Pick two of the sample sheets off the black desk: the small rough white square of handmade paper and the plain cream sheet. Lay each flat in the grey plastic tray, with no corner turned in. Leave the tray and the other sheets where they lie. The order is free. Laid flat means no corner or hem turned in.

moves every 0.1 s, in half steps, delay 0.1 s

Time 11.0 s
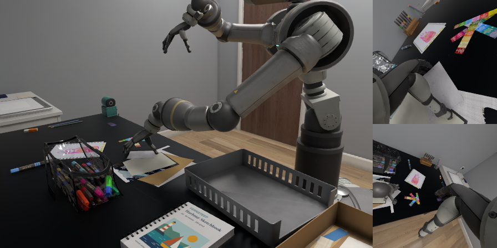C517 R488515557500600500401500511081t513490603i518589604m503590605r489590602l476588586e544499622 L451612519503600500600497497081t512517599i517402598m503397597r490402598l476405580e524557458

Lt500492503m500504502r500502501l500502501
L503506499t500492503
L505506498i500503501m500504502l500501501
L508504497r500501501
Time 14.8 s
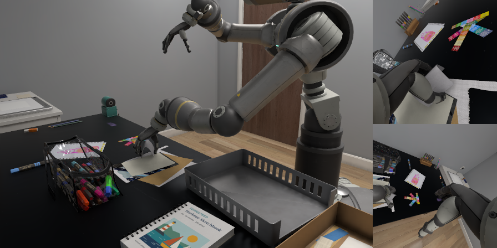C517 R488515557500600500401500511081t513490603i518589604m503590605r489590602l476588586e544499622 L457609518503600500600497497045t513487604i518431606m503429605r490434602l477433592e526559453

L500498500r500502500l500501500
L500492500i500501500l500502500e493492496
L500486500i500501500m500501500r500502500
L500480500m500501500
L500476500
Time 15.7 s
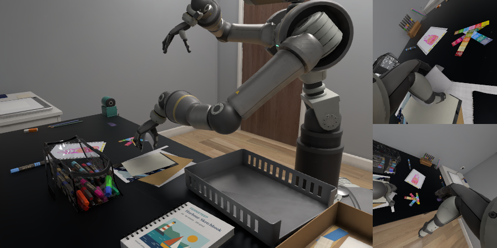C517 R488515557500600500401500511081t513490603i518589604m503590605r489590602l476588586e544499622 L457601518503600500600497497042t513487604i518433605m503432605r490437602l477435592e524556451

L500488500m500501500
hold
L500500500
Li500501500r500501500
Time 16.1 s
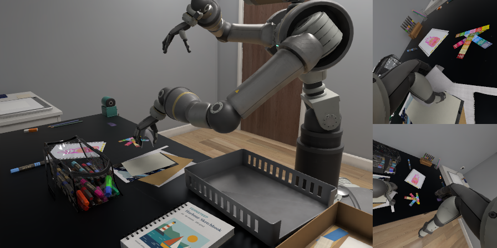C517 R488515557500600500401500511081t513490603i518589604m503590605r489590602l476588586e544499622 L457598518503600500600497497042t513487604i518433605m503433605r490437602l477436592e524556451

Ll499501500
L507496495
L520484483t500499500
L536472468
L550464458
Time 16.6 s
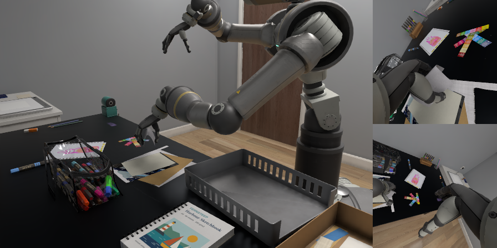C517 R488515557500600500401500511081t513490603i518589604m503590605r489590602l476588586e544499622 L461595515503600500600497497041t513487604i518434605m503433605r490438602l477437592e525556446

L561464448500504500500e521496426
L569468441500514500500e528490411
L577476435500522500500e539488403
L580486432500530500500e550482398
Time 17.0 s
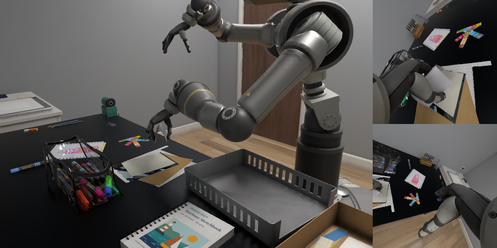C517 R488515557500600500401500511081t513490603i518589604m503590605r489590602l476588586e544499622 L474589504502600499599497490041t513486604i518434605m503433605r490438602l477437592e530555433

L582496433500536500500e558472397
L582498433500536500500e562462397
L583500432500536500500
L581500431500536500500
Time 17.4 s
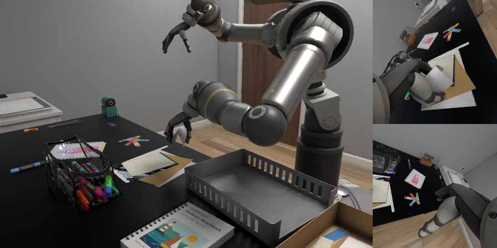C517 R488515557500600500401500511081t513490603i518589604m503590605r489590602l476588586e544499622 L492587489501600499593498464041t513486604i518434605m503433605r490438602l477437592e542549410

L581500431500536500500
L581500431503536499500
L581500431503536499500
L581500431500536500500
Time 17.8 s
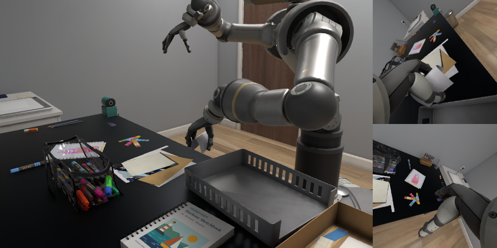C517 R488515557500600500401500511081t513490603i518589604m503590605r489590602l476588586e544499622 L510587473501600499580499440041t513486604i518434605m503433605r490438602l477437592e558533390

L580504432500536500500
L573512438500534500500
L560524447502526501500
L544542461502514501500
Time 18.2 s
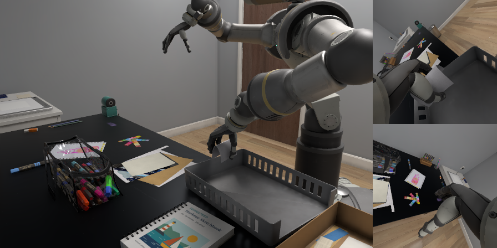C517 R488515557500600500401500511081t513490603i518589604m503590605r489590602l476588586e544499622 L529590458500600500560500420041t513486604i518434605m503433605r490438602l477437592e574506380

L531556473500506500500
L522564482
L515560487
L511546492
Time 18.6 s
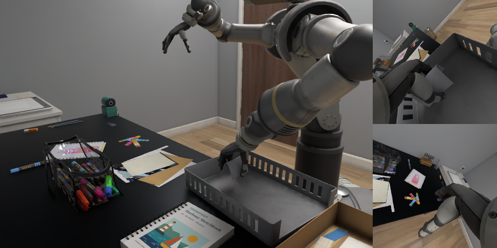C517 R488515557500600500401500511081t513490603i518589604m503590605r489590602l476588586e544499622 L534603453500600500558500418041t513486604i518434605m503433605r490438602l477437592e574509380

L504532496
L503524499
L500516500
L500508500
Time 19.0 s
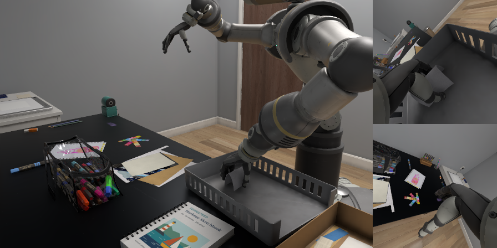C517 R488515557500600500401500511081t513490603i518589604m503590605r489590602l476588586e544499622 L535609453500600500558500418041t513486604i518434605m503433605r490438602l477437592e574513380

hold
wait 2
Lt499505501i500495501m500495501r500494501l500494500
Lt499518500i500483500m500484500r500482501l500486498
Lt500526497i500475497m500479499r500475500l499476493
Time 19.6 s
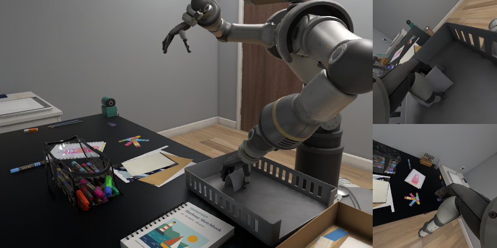C517 R488515557500600500401500511081t513490603i518589604m503590605r489590602l476588586e544499622 L535609453500600500558500418045t513489605i518431606m503431606r490435603l476434592e574514380

Lt500523496i500479496m500479498r500476497l500478492
Lm500485497r500483496
Lm500493498l500494496
Lr500496499
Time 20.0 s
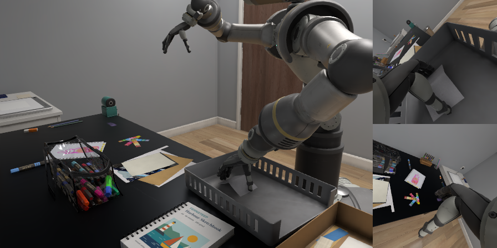C517 R488515557500600500401500511081t513490603i518589604m503590605r489590602l476588586e544499622 L535609453500600500558500418081t512514602i518408602m503407604r490408600l476409584e574514380

L500498500l500499499
L500482500l500497498
L497464501
L493444505
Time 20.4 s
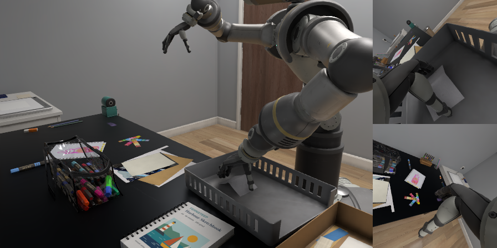C517 R488515557500600500401500511081t513490603i518589604m503590605r489590602l476588586e544499622 L535606453500600499558500418081t512515601i518407602m503406603r490406600l477409584e574510380

L484430510t500501499i500499499m500499499r500499499
L466430519t500502499i500498499m500498499r500498499l500499499
L449440531t500501499i500499499m500499499r500499499
L430460543498500499500t500504498i500496498m500496498r500496498l500497497
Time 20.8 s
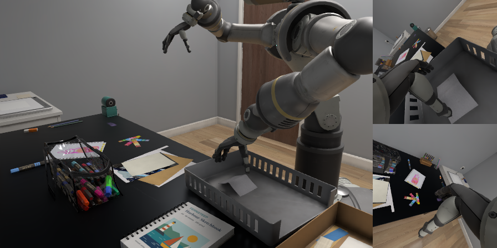C517 R488515557500600500401500511081t513490603i518589604m503590605r489590602l476588586e544499622 L531593455499600499558500418081t512515601i518406602m503405602r490405599l477407582e574505379

L414478551499502497500t500501499i500499499m500499499r500499499l499497498
L408492555t500504498i500495497m500496498r500496497l499495496e439590528
L408498555i500499500m500499500r500499499l499497498
L408498555t500504498i500496497m500496498r500496497l500496496
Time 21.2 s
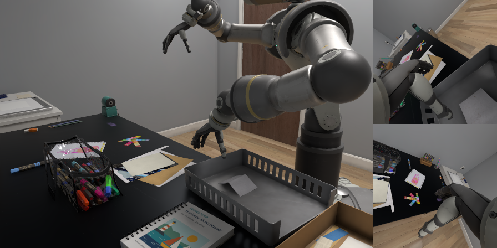C517 R488515557500600500401500511081t513490603i518589604m503590605r489590602l476588586e544499622 L511587467501600499557499418081t512519599i518403599m503402600r490402597l476405581e561525386

L408500555498500499500t500502499i500499499m500499499r500499500l500498498
L408504555t500504498i500496497m500496497r500496497l500496496
L408508555499502502500t500502499i500499499m500499499r500499500l500498498
L411518554499502502500t499504497i500496497m500496497r500496497l499496497
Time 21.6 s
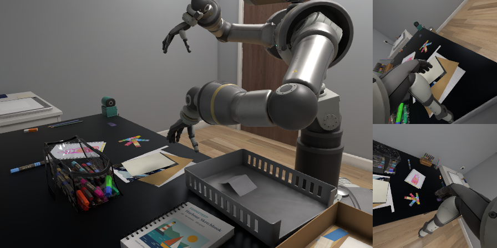C517 R488515557500600500401500511081t513490603i518589604m503590605r489590602l476588586e544499622 L490588479502600498557497418081t513522597i518400597m503399599r489399595l477404579e545539399

L414530553t500506495i500493495m500494495r500494495l498493493
L418542549500500500500t500508493i500491493m500491493r500491493
L424552545l498495495
L436556540l499497496
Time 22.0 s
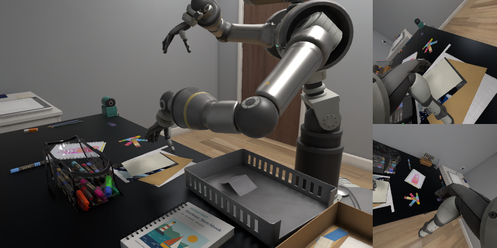C517 R488515557500600500401500511081t513490603i518589604m503590605r489590602l476588586e544499622 L473594490502600498556497417081t512528593i518394593m503393594r489393591l475398574e536545412

L449554531r500499499
L463544520
L476532513
L488516507
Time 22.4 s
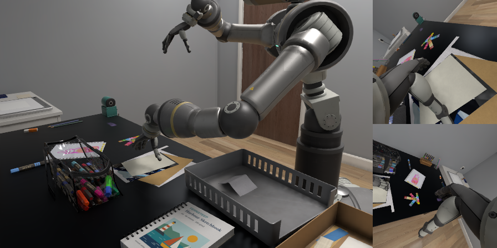C517 R488515557500600500401500511081t513490603i518589604m503590605r489590602l476588586e544499622 L462605497502600498556497417081t512531590i518390590m503389591r489389588l475396572e529550425

hold
hold
hold
L498514499
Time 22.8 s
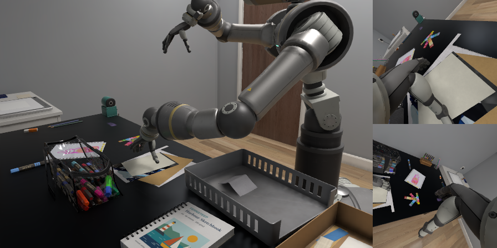C517 R488515557500600500401500511081t513490603i518589604m503590605r489590602l476588586e544499622 L460607498501600498556497417081t512531590i518390590m503389591r489389588l475396571e529551427

L496526500e497502510
L497528501
L498522499
L500520500
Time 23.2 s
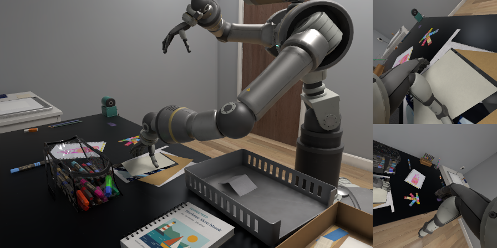C517 R488515557500600500401500511081t513490603i518589604m503590605r489590602l476588586e544499622 L459612498501600498556497417081t512531590i518390590m503389591r489389588l475396571e528551429

L500512500
L501510498498500499500
hold
Lm500502502
hold
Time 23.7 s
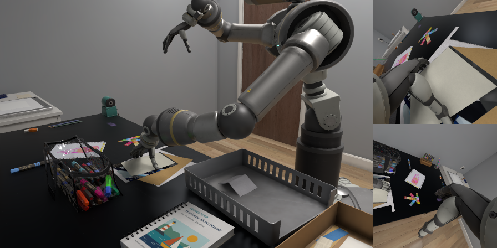C517 R488515557500600500401500511081t513490603i518589604m503590605r489590602l476588586e544499622 L459614498500600499556499417081t512531589i518390589m503388590r489389588l474396571e529552430

Lm500503502
Lt501500499m500503503
L500506500t500498501i500502502m500504503r500502502l500500501
Lm500502502r500505504l501503503
Lt500494504i499503502m500503502r500505504l501503504
Lt500491506i499505503m500504502r500504503
Li499505503m500504502
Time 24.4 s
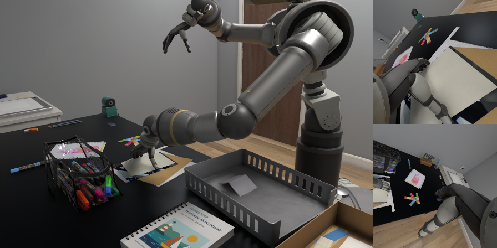C517 R488515557500600500401500511081t513490603i518589604m503590605r489590602l476588586e544499622 L459613498500600499556499417081t513530590i518390590m503389590r489391590l475398573e529553430

L504506497t500493505
L504504497m500503502r500503502l500501501
Li500505503
Lt501494504m500503502r500504502
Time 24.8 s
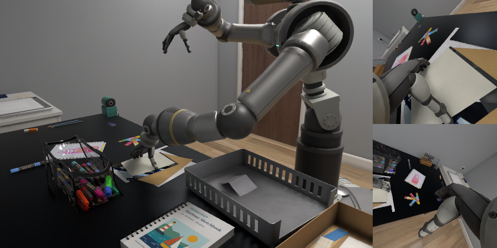C517 R488515557500600500401500511081t513490603i518589604m503590605r489590602l476588586e544499622 L459613498501600498556498417081t512526593i517392591m503391591r489393591l476399575e529552430

L501504498t501494504i500505503
L501502498m500503502r500503502l500501501
Lt500494504m500503502r500503502
Li500504503
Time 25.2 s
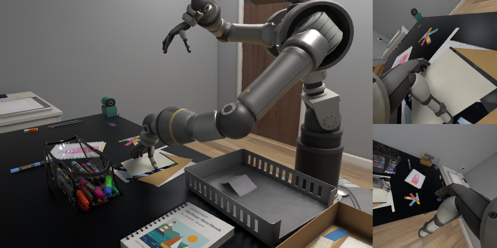C517 R488515557500600500401500511081t513490603i518589604m503590605r489590602l476588586e544499622 L459613498501600498556498417081t512524594i518394592m503392592r489395592l476400576e528552430

L502504496i500504503m500503502r500503502
L502504496t500494503i500504503l501501501
L501504498t500494503i500505503m500503502r500503502
Lt500494503m500503502r500503502l501501501
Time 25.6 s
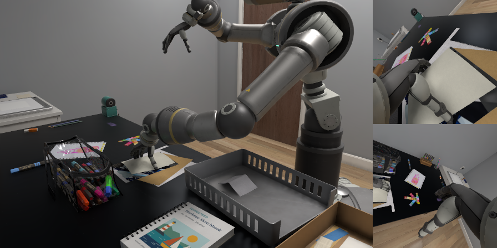C517 R488515557500600500401500511081t513490603i518589604m503590605r489590602l476588586e544499622 L459612498501600498556497417081t512522596i517395593m503393593r489396593l476401576e528552429

L501504498l500501501
L501502498
Li500504502m500502501
Lt500496502m500502501l500501501
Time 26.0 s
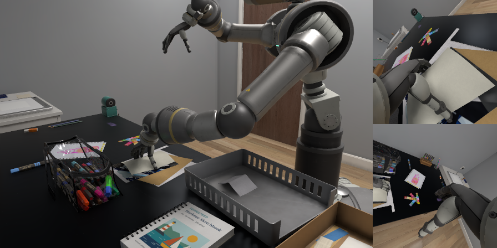C517 R488515557500600500401500511081t513490603i518589604m503590605r489590602l476588586e544499622 L459612498501600497556497417081t512520597i518397595m503395595r489397594l476402578e528552429

L503502499r500502501
L503500499t500496502m500502501
Lt500496502i500503502m500502501r500502502
L500502500t501495503i500504503m500503502r500503502l500502501
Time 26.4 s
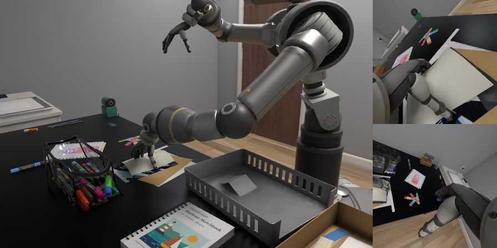C517 R488515557500600500401500511081t513490603i518589604m503590605r489590602l476588586e544499622 L459612498501600497556497417081t512518598i517398595m503396595r489398595l476403578e528552429

Lt501495503i500504503m500504502r500503502l500502502
Lt501494503i500505503r500503502
Lt500493502m500504502r500503502l500502502
Lt500493502i500505502r500503502
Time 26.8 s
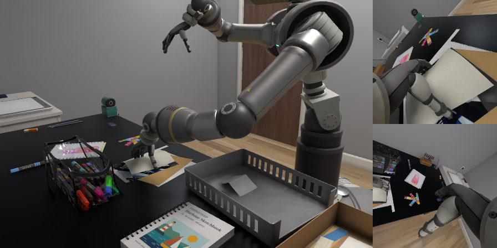C517 R488515557500600500401500511081t513490603i518589604m503590605r489590602l476588586e544499622 L459611498501600498556497417081t513516600i518400597m503399597r489401597l476405580e528552429

Li500505502m500503502r500503502
Lt500494502i500505502r500503502l500501501
Lt500495502i500504502
Lm500503502r500503501l500501501
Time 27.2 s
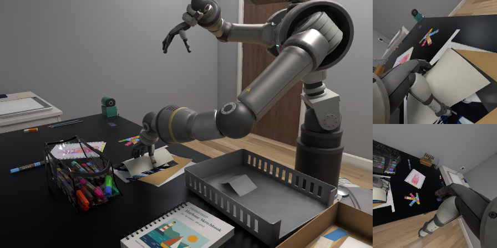C517 R488515557500600500401500511081t513490603i518589604m503590605r489590602l476588586e544499622 L459611498501600498556498417081t513514600i517403598m503400598r489402598l477406582e528552429

L502506496t500495502i500504502r500504501
L502504496m500504502l500501501
L502504496500500500500i500504502r500503502l500501501
L502504496t500494502l500502501
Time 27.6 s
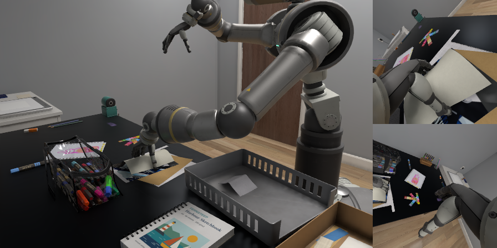C517 R488515557500600500401500511081t513490603i518589604m503590605r489590602l476588586e544499622 L459611498500600498556498417081t513513601i517404599m503401599r489404599l477408583e529552429

L502502496i500504502m500504502r500503502
L502502496t500494502
Lm500503502l500501501
L502502496t500494502i500504502m500504502r500503501
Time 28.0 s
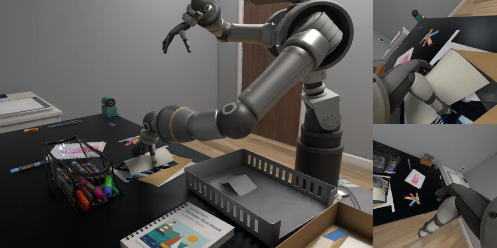C517 R488515557500600500401500511081t513490603i518589604m503590605r489590602l476588586e544499622 L460611497500600498556498417081t513511602i517406600m503403601r489405600l477409583e529552428

L502500496r500503501
Lt500494501i500504502r500503501l500502501
L501500498i500504502m500504501r500503501l499502501
L502500496t500495501r500503501
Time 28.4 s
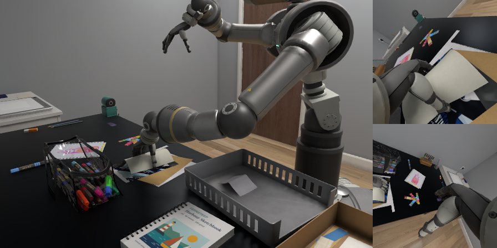C517 R488515557500600500401500511081t513490603i518589604m503590605r489590602l476588586e544499622 L460610497500600498556498417081t513507603i517408602m503405602r489408601l477412585e529551428

Lt500496501m500503501l500501501
L501500498i500504501m500502501
L501498498t500497501r500502501
Lt500497501m500502501
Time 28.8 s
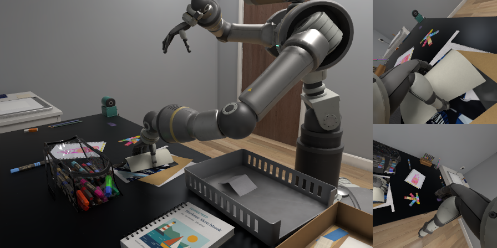C517 R488515557500600500401500511081t513490603i518589604m503590605r489590602l476588586e544499622 L460610497501600498556498417081t513505604i517410603m503408603r489410602l477412586e529551427

Li500503501
L500500500
Lr500501500
Lt500494502i500507503m500507502r500503500l500502501
Lt500488502i500511503m500510502r500506500l500504502
Li500510503r500509500l500507503
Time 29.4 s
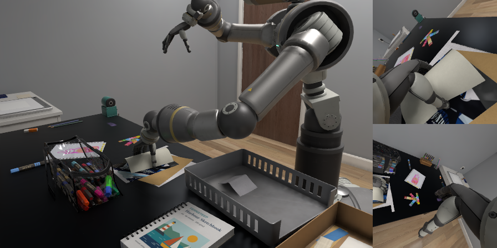C517 R488515557500600500401500511081t513490603i518589604m503590605r489590602l476588586e544499622 L460610497501600498556498417077t513502605i517414604m503411604r489412602l477414587e529551427

Li500508502m500507501r500509500l500506503
L501502498t500497500i500504501l500505502
hold
Ll500502501
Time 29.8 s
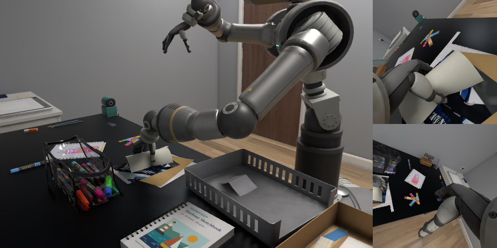C517 R488515557500600500401500511081t513490603i518589604m503590605r489590602l476588586e544499622 L460609497500600498556498417062t513494606i517420606m503419606r489421602l477421590e529551427

Lr500502500
Li500503500
hold
L500502500t500501500i500501500
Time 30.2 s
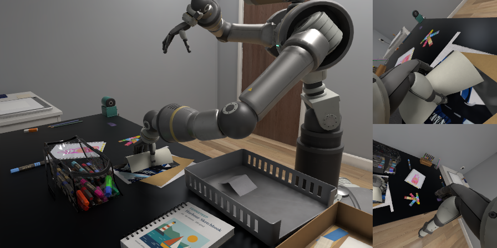C517 R488515557500600500401500511081t513490603i518589604m503590605r489590602l476588586e544499622 L460609497500600498556498417062t513494606i517421606m503419606r489422602l477422591e529551427

L500498500
L500492500t500505499i500498499m500500499
L500486500
L500478500m500499500
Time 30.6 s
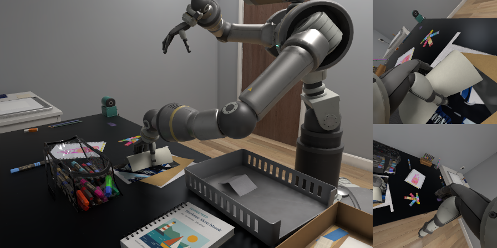C517 R488515557500600500401500511081t513490603i518589604m503590605r489590602l476588586e544499622 L460608496501600498556498417067t513499605i517420605m503419605r489423602l477422591e529551426

L500472500t500499500i500501500m500501500r500502500l500501501
L498470499
L500470500t500498500
L500474500t500499500
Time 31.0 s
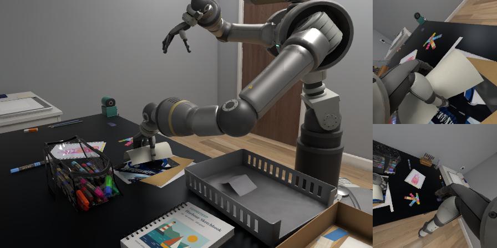C517 R488515557500600500401500511081t513490603i518589604m503590605r489590602l476588586e544499622 L460602496501600498556498417068t513500605i517420605m503420605r489424602l477424591e529549425

L500482500l499499500
L500490500r500502500
hold
hold
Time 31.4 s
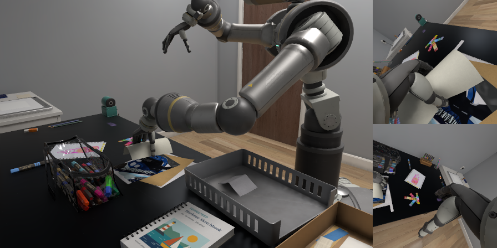C517 R488515557500600500401500511081t513490603i518589604m503590605r489590602l476588586e544499622 L460599496501600498556498417068t513500605i517420605m503420605r489425602l477424591e528547424

hold
L514488489
L532474476
L549464459
L561460452
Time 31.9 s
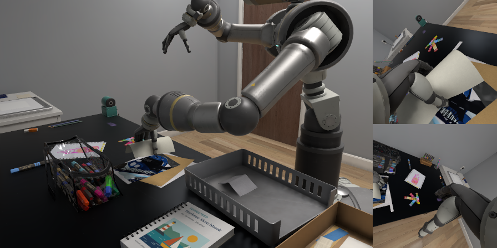C517 R488515557500600500401500511081t513490603i518589604m503590605r489590602l476588586e544499622 L463596494501600498556498417068t513500605i517420605m503420605r489425602l477424591e530546420

L571464446e550466422
L579474439
L584484434
L585492435503500499500
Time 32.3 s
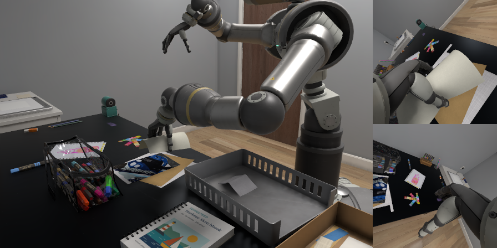C517 R488515557500600500401500511081t513490603i518589604m503590605r489590602l476588586e544499622 L479588482500600498556498417068t513500605i517420605m503420605r489425602l477424591e541540403

L584498434
L585500432
L586500433
L586500433
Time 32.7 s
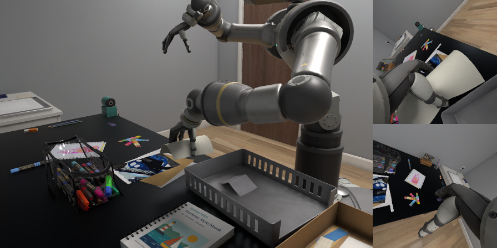C517 R488515557500600500401500511081t513490603i518589604m503590605r489590602l476588586e544499622 L500587465500600499556499417068t513500605i517420605m503420605r489425602l477424591e562523385

L585502432
L585500432500500500500
L586500433
L586500433
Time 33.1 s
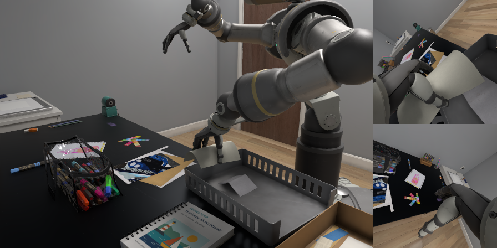C517 R488515557500600500401500511081t513490603i518589604m503590605r489590602l476588586e544499622 L517587452500600499556499417068t513500605i517420605m503420605r489425602l477424591e573506380

L586502433
L583502436
L566504448e482416522
L548506461e459436524
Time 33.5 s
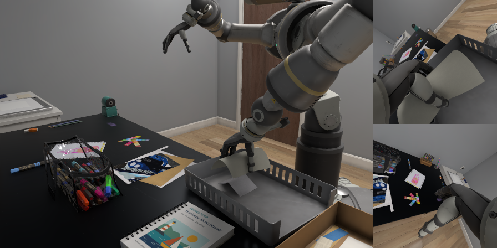C517 R488515557500600500401500511081t513490603i518589604m503590605r489590602l476588586e544499622 L536587437500600499556499417068t513500605i517420605m503420605r489425602l477424591e580483381

L539508466
L540514468
L541534471
L536554473
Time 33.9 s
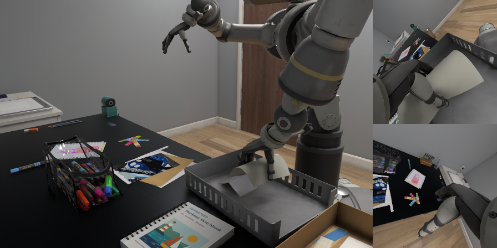C517 R488515557500600500401500511081t513490603i518589604m503590605r489590602l476588586e544499622 L546589429500600499556499417068t513500605i517420605m503420605r489425602l477424591e574473385

L526564479
L518562486500498500500
L512550490
L505536494500500500500
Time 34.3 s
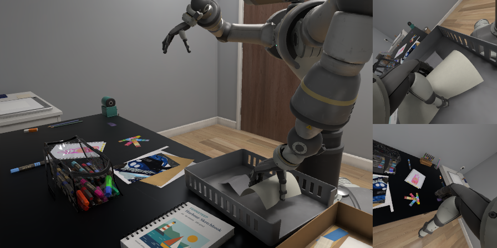C517 R488515557500600500401500511081t513490603i518589604m503590605r489590602l476588586e544499622 L553603424500600499557499418068t513500605i517420605m503420605r489425602l477424591e575487381

L504526497
L500518500
hold
L498502499
